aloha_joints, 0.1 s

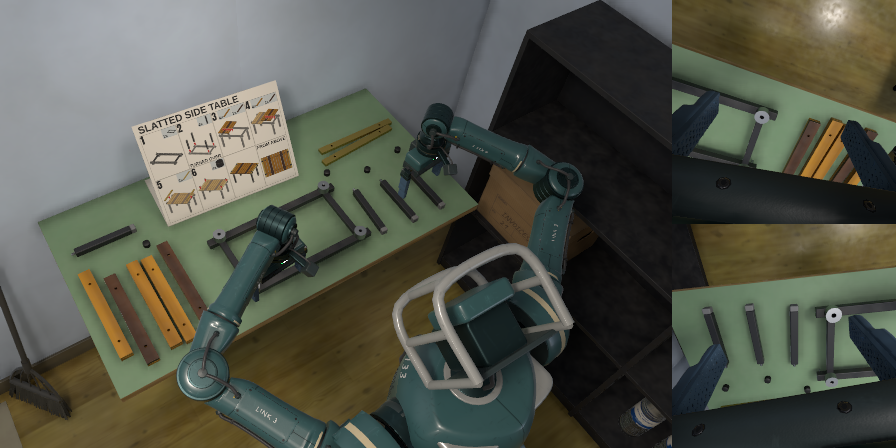R joints 119 60 -105 90 -76 101 -151, 467 -360 290, 0 0 -100, 0 100 0, 110. L joints 102 26 -82 91 -78 103 -113, 461 89 287, 0 0 -100, 0 100 0, 110. Torso joints 361. Base. Camera -69 484 1416, 41 -43 -81, -65 -76 7
[1.789, 0.458, -1.430, 1.582, -1.368, 1.803, -1.981, 1.00, 2.078, 1.043, -1.826, 1.567, -1.321, 1.758, -2.627, 1.00, 0.361, 0.000, 0.000, 0.000]

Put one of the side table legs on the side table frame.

[1.787, 0.456, -1.431, 1.575, -1.369, 1.802, -1.985, 1.00, 2.075, 1.039, -1.827, 1.560, -1.321, 1.756, -2.631, 1.00, 0.361, 0.025, 0.003, -0.010]
